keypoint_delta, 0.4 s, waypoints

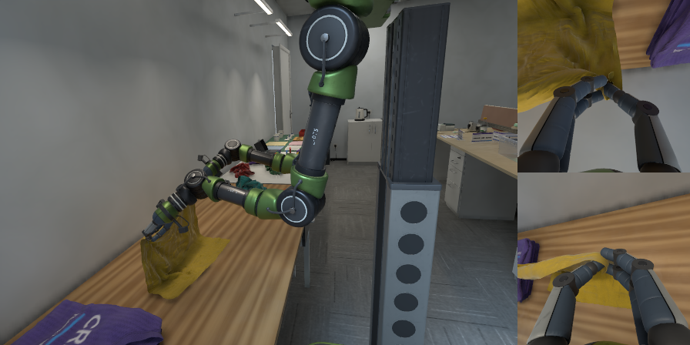R -296 379 1158, -71 71 -4, 18 23 96, 0, tips 0 -4 145, 12 4 147, -12 2 146. L -376 426 842, -63 75 20, -43 -12 -90, 0, tips 0 7 144, 12 -4 147, -12 -5 144. Base. Camera 1411, -2 27 96, 100 6 0

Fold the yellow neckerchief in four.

R448545510509510504511510503t500523486i500480490m500482490 L449547512506505499506505499t500480489i500518490m500512494 B500500500
